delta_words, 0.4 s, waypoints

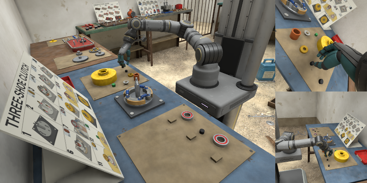R -97 353 851, 0 100 -1, -70 0 -71, 17, tips 12 25 105, 20 54 105, 6 54 105. Base. Camera 405, -4 54 84, 100 8 0

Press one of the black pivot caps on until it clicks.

R down 2 tipaway 0 open 1t500501500i499501500m500501500 B500500500
